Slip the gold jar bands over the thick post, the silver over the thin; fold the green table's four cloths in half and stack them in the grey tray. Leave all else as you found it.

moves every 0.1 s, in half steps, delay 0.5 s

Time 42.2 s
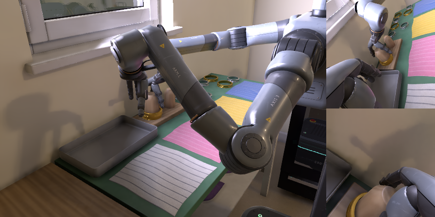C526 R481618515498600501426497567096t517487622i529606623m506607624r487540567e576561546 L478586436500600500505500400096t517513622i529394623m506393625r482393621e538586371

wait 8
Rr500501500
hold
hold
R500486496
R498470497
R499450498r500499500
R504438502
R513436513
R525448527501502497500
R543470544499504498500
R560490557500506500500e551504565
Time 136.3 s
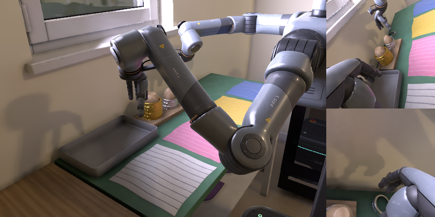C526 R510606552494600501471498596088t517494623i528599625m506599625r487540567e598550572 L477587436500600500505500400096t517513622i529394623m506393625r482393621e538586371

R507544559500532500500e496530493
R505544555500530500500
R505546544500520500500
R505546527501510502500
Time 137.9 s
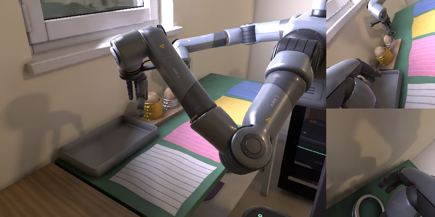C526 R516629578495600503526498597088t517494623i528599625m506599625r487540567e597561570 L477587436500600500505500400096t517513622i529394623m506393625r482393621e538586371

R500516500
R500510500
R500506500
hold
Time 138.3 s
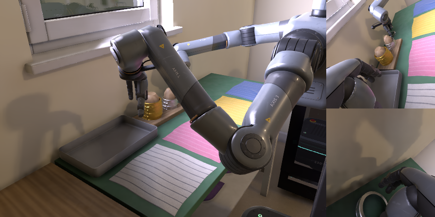C526 R516634578495600503526498597088t517494623i528599625m506599625r487540567e596563569 L477587436500600500505500400096t517513622i529394623m506393625r482393621e538586371

hold
hold
Rt500506500i499494500m500495500
Rt500512500i499488500m500489500
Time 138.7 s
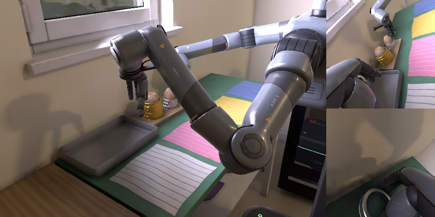C526 R516637578495600503526498597088t517494623i528599625m506599625r487540567e596564568 L477587436500600500505500400096t517513622i529394623m506393625r482393621e538586371

Rt500512500i499488500m500488500
Rt500512500i499488500m500488500
Rt500502500i500499500m500500499
Rt501506500i500499500m500500499r500500498
Rt501511500i500497500m500499499r500500497
Ri500495500m500496500
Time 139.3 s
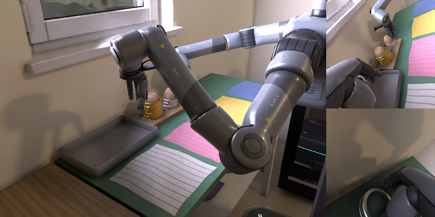C526 R516637578495600503526498597072t517503624i528590625m506592625r487540567e596565568 L477587436500600500505500400096t517513622i529394623m506393625r482393621e538586371

Rt500512500i499492500m500494500r500500497
Rm500493500r500500497
Rm500494500r500500497
Rt501512500r500500497
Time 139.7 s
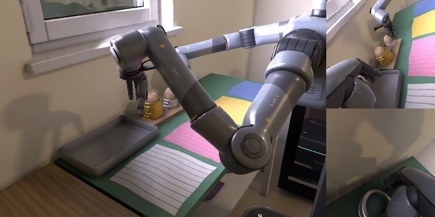C526 R516637578495600503526498597067t517505623i527588625m506589624r487540566e596565568 L477587436500600500505500400096t517513622i529394623m506393625r482393621e538586371

hold
R500492500r500501497
R500478500
R499462498
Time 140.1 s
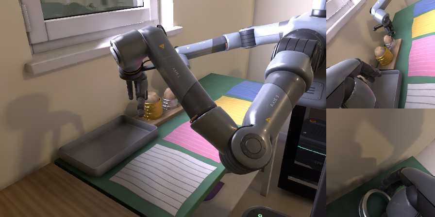C526 R516637578495600503526498597065t516506623i527587624m506588624r487540562e596565568 L477587436500600500505500400096t517513622i529394623m506393625r482393621e538586371

R501448497t502512500r500501499
R500438493502494499500
R501436483499486498500
R503438470499478498500t501512500r500501499
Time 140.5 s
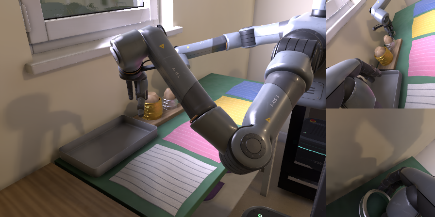C526 R516636578495600504526498597065t516506623i527587625m506588625r487541559e596564568 L477587436500600500505500400096t517513622i529394623m506393625r482393621e538586371

R503442463500472500500e519478516
R503448458500470500500
R500454458499468498500
R495462461499468498500
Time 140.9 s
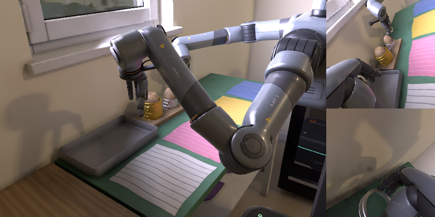C526 R516624576495600504522497597065t517506623i527587625m506588625r487542557e597559570 L477587436500600500505500400096t517513622i529394623m506393625r482393621e538586371

R492472463500468500500
R489482467500468500500
R487490466500468500500
R485496467498470501500
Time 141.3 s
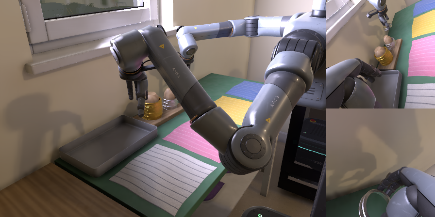C526 R516611568495600503501497600065t517506623i527587625m506588625r486543556e601553574 L478587436500600500505500400096t517513622i529394623m506393625r482393621e538586371

R484496470497470499500
R483496471499468498500
R483496468500468500500
R483496468498468501500
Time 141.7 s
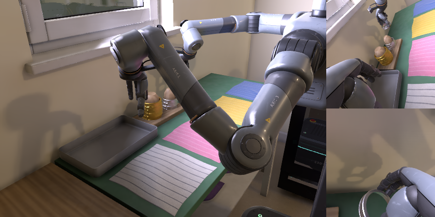C526 R514606560494600502476497597065t517506623i527587625m506588625r486543556e603549575 L477587436500600500505500400096t517513622i529394623m506393625r482393621e538586371

R484494470498468501500
R484496470498468501500
R484496470500470500500
R481502469500476500500
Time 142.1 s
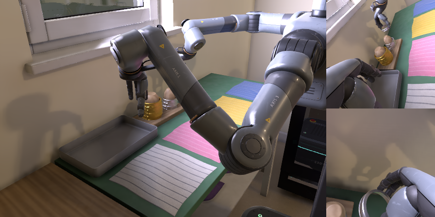C526 R511605553495600500454498589065t517506623i527587625m506588625r486543556e603549575 L477587436500600500505500400096t517513622i529394623m506393625r482393621e538586371

R478510467498484501500
R478516471498492501500
R482516478
R488510484
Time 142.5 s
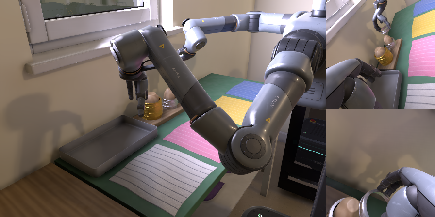C526 R507604546495600498433498575065t517506623i527587625m506588625r486543556e603548575 L477587436500600500505500400096t517513622i529394623m506393625r482393621e538586371

R494504494501500502500
hold
hold
hold
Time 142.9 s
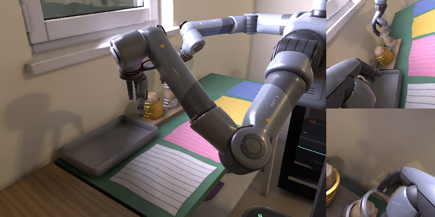C526 R502607539495600497426498567065t517506623i527587625m506588625r486543556e599549573 L477587436500600500505500400096t517513622i529394623m506393625r482393621e538586371

hold
R502502499
R503506501t500512500
R503510501
R503512501
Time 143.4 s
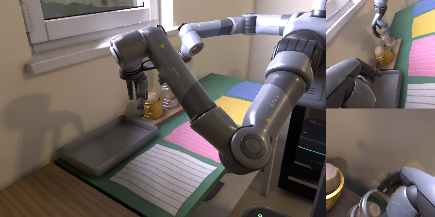C526 R501607538495600498426497567065t517506623i527587625m506588625r486543556e597550572 L477587436500600500505500400096t517513622i529394623m506393625r482393621e538586371

R502512499
R500510500
R500510500
R500512500
R500512500
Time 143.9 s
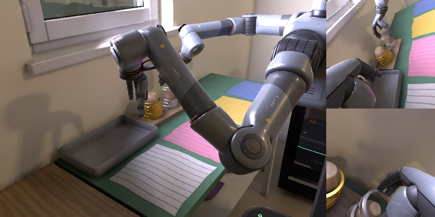C526 R501609538495600498426497567065t516506623i527587625m506588625r486543556e597551572 L477587436500600500505500400096t517513622i529394623m506393625r482393621e538586371

R500510500
R502510499
R502512499
R500512500
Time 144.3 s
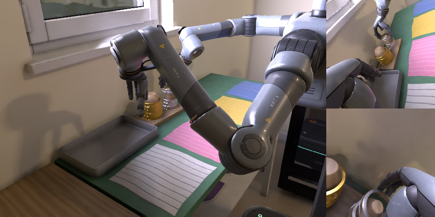C526 R502611538495600498426497567065t516506623i527587625m506588625r486543556e597552572 L477587436500600500505500400096t517513622i529394623m506393625r482393621e538586371

R500510500
R500510500
R500510500
R501512502e502512499
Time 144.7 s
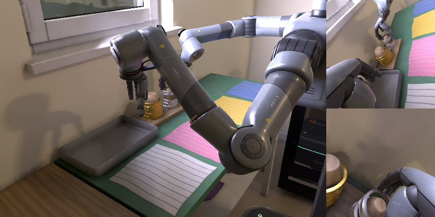C526 R502614538495600498426497567065t516506623i527587625m506588625r486543556e597553571 L477587436500600500505500400096t517513622i529394623m506393625r482393621e538586371

R501512502
R500510500
R500508500
R500506500
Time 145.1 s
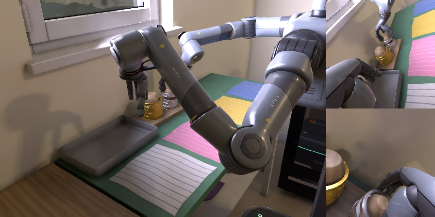C526 R502616538495600498426497567065t516506623i527587625m506588625r486543556e597554571 L477587436500600500505500400096t517513622i529394623m506393625r482393621e538586371

R502504499
hold
hold
hold
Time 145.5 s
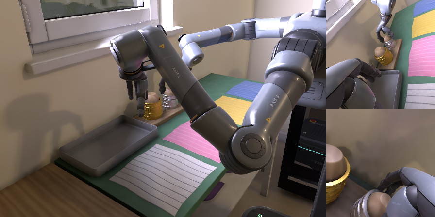C526 R502619538495600498426497567065t516506623i527587625m506588625r486543556e597556571 L477587436500600500505500400096t517513622i529394623m506393625r482393621e538586371

Rt501507500i500496500m500497500
Rt500501500i500499500m500499500
Rt500499500i500501500m500501500
Rt500498500i500502500m500502500
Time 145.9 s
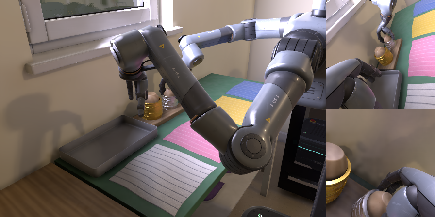C526 R502620538494600498426497567067t516505623i527588624m506589625r486543556e597556571 L477587436500600500505500400096t517513622i529394623m506393625r482393621e538586371

Rt500498500i500502500m500502500
Rt500497500i500503500m500503500
Rt500493500i501507500m500507500r500499503
Rt500491500i501509500m500508500r500498506
Rr500497507
Rt501497500i500503500r500499506
Rr500500504
Rr500500503
Rr500500502
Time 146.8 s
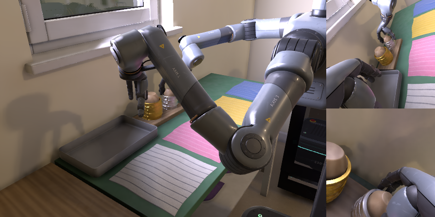C526 R502620538495600498426497567079t516499623i528594625m506595625r487542558e597556571 L477587436500600500505500400096t517513622i529394623m506393625r482393621e538586371

hold
hold
R500496500 L500496500
R500484500e500486500 L500484500e500486500
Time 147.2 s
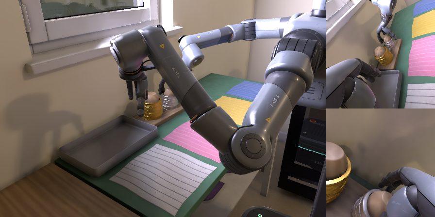C526 R502620538495600498426497567088t517494623i528599625m506599625r487540566e597556571 L477587436500600500505500400096t517513622i529394623m506393625r482393621e538586371

R500468500e500470500 L500468500e500468500
R501456502e500458500 L502456499e500458500
R501450502e501454502 L502450499e497454499
R500452500e500456500 L500452500e497456499
R500456500e500458500 L500456500e498460501
R500462500e500462500 L500462500e500462500
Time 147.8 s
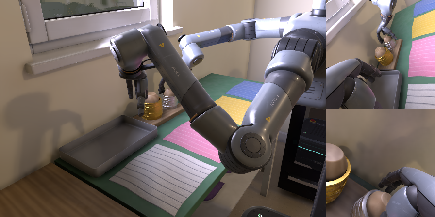C526 R502618538495600498426497567088t517494623i528599625m506599625r487540567e597555571 L477585436500600500505500400096t517513622i529394623m506393625r482393621e538585371

R500464500e500462500 L500464500e500462500
R500472500e499468498 L500472500e504466500
Re499482498 Le506480499
hold
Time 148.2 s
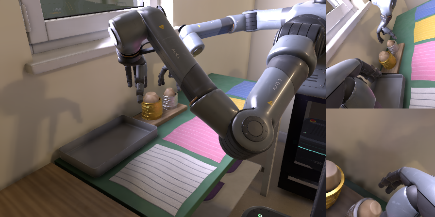C526 R502608538494600498426497567088t517494623i528599625m506599625r487540567e597545571 L477574436500600500505500400096t517513622i529394623m506393625r482393621e537575371

hold
hold
hold
R502498499
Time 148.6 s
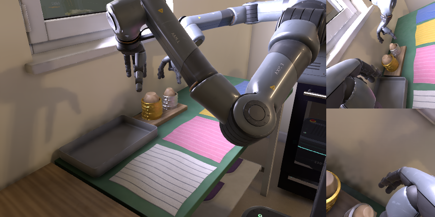C526 R502600538495600498426497567088t517494623i528599625m506599625r487540567e597537571 L477567436500600500505500400096t517513622i529394623m506393625r482393621e537567371

B500500501
B500500503
B500500505
B500500507
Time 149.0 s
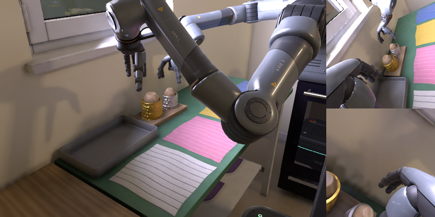C526 R501600538495600498426497567088t517494623i528599625m506599625r487540567e597537571 L477567436500600500505500400096t517513622i529394623m506393625r482393621e538566371

B500500509
B500500511
B500500513
B500500514
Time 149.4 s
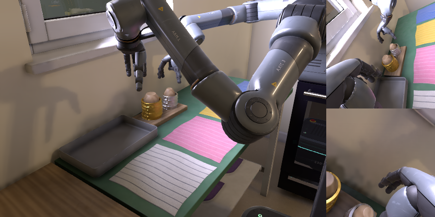C526 R501600538495600498426497567088t517494623i528599625m506599625r487540567e597537571 L477567436500600500505500400096t517513622i529394623m506393625r482393621e538566370

B500500514
B500500515
B500500516
B500500517
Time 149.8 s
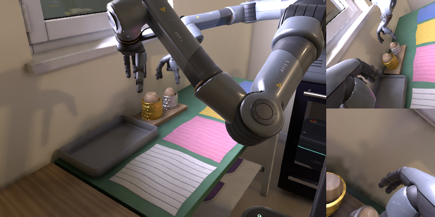C526 R499600535495600498424497565088t517494623i528599625m506599625r487540567e594537570 L478567432500600500508500400096t517513622i529394623m506393625r482393621e540566368

B500500517
B500500517
B500500517
B500500516
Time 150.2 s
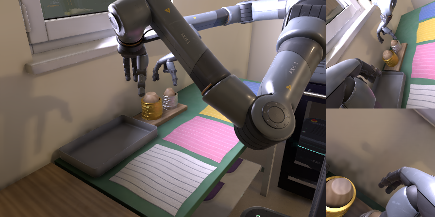C526 R496600529495600498421497562088t517494623i528599625m506599625r487540567e589537568 L479567425500600500512500401096t517513622i529394623m506393625r482393621e544566365

B500500516
B500500515
B500500514
B500500513
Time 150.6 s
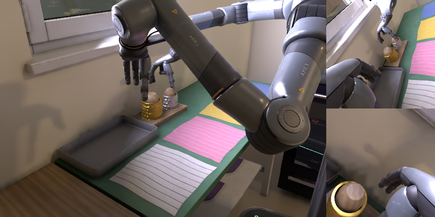C526 R492600522495600497418497557088t517494623i528599625m506599625r487540567e583537566 L481567418500600500517500402096t517513622i529394623m506393625r482393621e549566360

B500500512
B500500510
B500500508
B500500506
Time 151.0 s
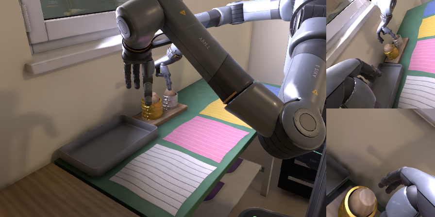C526 R489600515495600497415497553088t517494623i528599625m506599625r487540567e577537564 L483567411500600500522500403096t517513622i529394623m506393625r482393621e554566357

B500500505
hold
hold
hold
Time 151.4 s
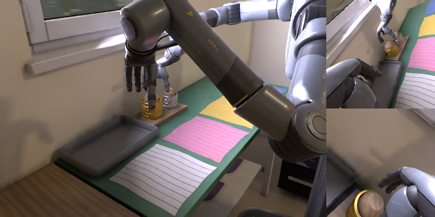C526 R487600510495600497413497550088t517494623i528599625m506599625r487540567e573537562 L484567405500600500526500403096t517513622i529394623m506393625r482393621e557566354

hold
hold
hold
hold
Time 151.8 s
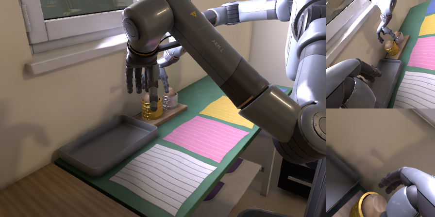C526 R486600508495600497413497549088t517494623i528599625m506599625r487540567e572537561 L485567403500600500527500404096t517513622i529394623m506393625r482393621e559566353

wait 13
Rt500498500i500503500m500502500r500499510
Rt500495499i501505499m500505500r500508534
Rt500494499i501506499m500507500r498533551
Rt500495499m500506500r496559543
Rr496554521
Rr497531504
Rr499515498
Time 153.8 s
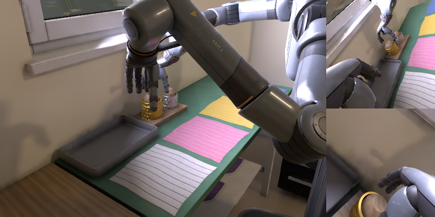C526 R486600508495600497413497549089t517494623i528600625m506599625r487540569e572537561 L485567403500600500527500404096t517513622i529394623m506393625r482393621e559566353

Rr499509498
hold
hold
hold
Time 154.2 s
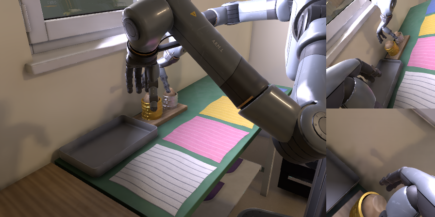C526 R486600508495600497413497549096t517488622i529606623m506606625r484590623e572537561 L485567403500600500527500404096t517513622i529394623m506393625r482393621e559566353

R505500485t500510502i500497501m500497500r500496500 L500510500500496500500t500497501i500503501m500504500r500504500
R510500471502502499500t500515502i499491502m500491500r501490500 L497524499500492500500t500491502i499509501m500509500r501510500
R516500453t500516501i499489501m500488500r501488500 L497538499500488500500t500489501i499511501m500512500r501512500
R520500439502502499500t500512500i499488500m500488500r501488500 L495548499500484500500t500489501i499512500m500512500r501512500
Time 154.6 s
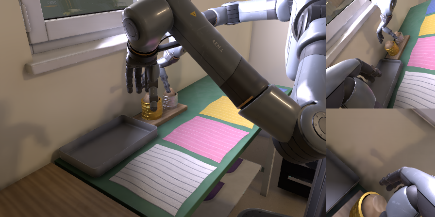C526 R486600508495600497413497549096t517487622i529606623m506607625r482606621e572537561 L485567403500600500527500404096t517513622i529394623m506393625r482393621e559566353

R525500425503502498500t500510500i499490500m500488500r501488500 L493558500501482502500t500489500i499511500m500512500r501512500
R526500415503504498500i499489500m500488500r501488500 L494566501501480502500t500489500i499512500m500512500r501512500
R528502411503504498500t500505500i499494500m500493500r501494500 L493570500500478500500t500489500i499510500m500511500r501510500
R530506410502504496500t501514499m500500499 L493570500500476500500t500496500i500504500m500505500r500505500
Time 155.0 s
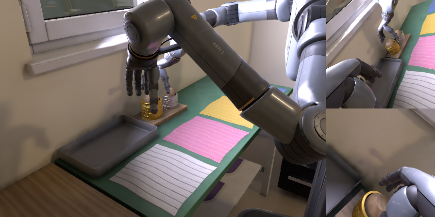C526 R487600505495600497413498549090t517496624i529602625m506603625r482602621e570537560 L485569403500600500530500405095t517510623i529398625m506397625r482398621e560567353

R530516414503504498500t500501500i500499500m500498500r500498500 L493570500501476502500t500497500i500503500m500504500r500503500
R531526419t499500500i500496500m500495500r500496500e478522436 L494570501501478502500t500497500
R532536420500502500500t499496500m500495500 L494572501500478500500
R534544424t500505500i500498500m500499500e483512433 L494572501500476500500t500497500i500503500m500501500
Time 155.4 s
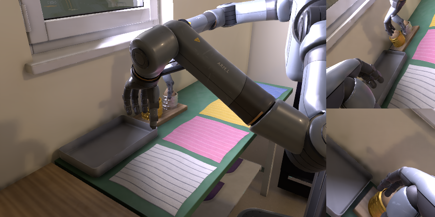C526 R492600489497600499414498551061t517510624i527588625m506587625r484587621e564537551 L483582404500600500543501410065t517495624i527413625m506413625r484413621e567572354

R532548425500502500500t501519497i499491499m500497499e486508429 L493570500501476502500t500489499i499507499m500504499
R530548426500502500500t500499500i500499500m500499500 L493570500501478502500t500499500i500500499m500500499
R531550430500502500500 L494570501500480500500i500498500m500499500
R529550439 L496566500498484501500
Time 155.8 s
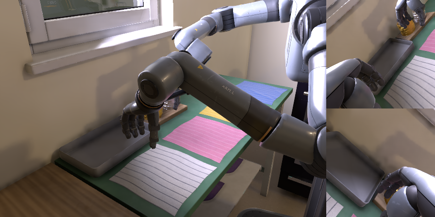C526 R499604470498600501416498554052t517515624i527583625m506583625r484583621e558540537 L482598403499600501558501419053t517489624i527419625m506419625r484419621e574578356

R518552459 L498560501
R508552481 L499550503501498502500
R504544495 L499536503
R502534499 L500524500
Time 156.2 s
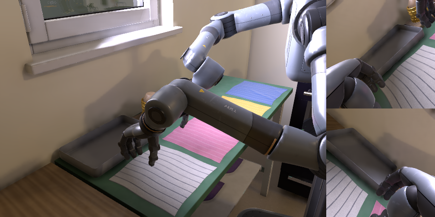C526 R506614453499600501417498555036t517525623i526576625m506580624r484580621e555544521 L480614403499600501572502430042t517482623i526424624m506422624r484419621e580583360

R501516502 L500512500
hold
R500500500
hold
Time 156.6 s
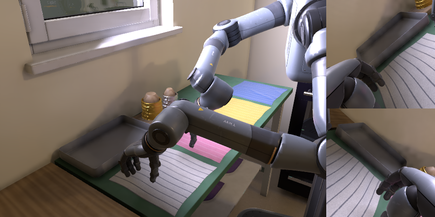C526 R510626444499600502417498556049t516514624i527580625m506580624r484580621e556550510 L479627403499600501576502436049t517486624i527420625m506420624r484419621e582586363

L500500500
R500508500 L502508499
R499516498 L501516497
R498518497 L499518498
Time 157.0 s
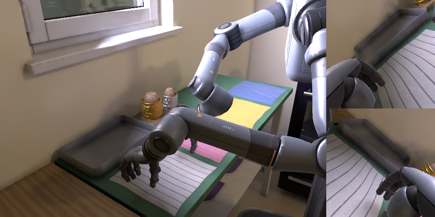C526 R510630444499600501417498556049t516514624i527580625m506580624r484580621e557552509 L479630403498600501576502436049t517486624i527420625m506420624r484419621e583587364

R498518497 L499518498
R499516498 L501516497
R499510498 L501512497
R500504500
hold
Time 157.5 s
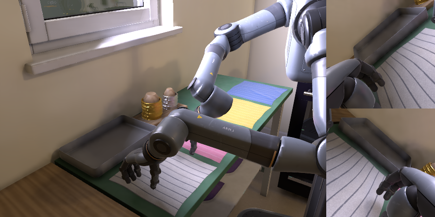C526 R510632443499600501417498556049t516514624i527580625m506580624r484580621e557553509 L479632403499600501577502436049t517486624i527420625m506420624r484419621e583587364

hold
R500500500
L500500500
R500502500 L500502500
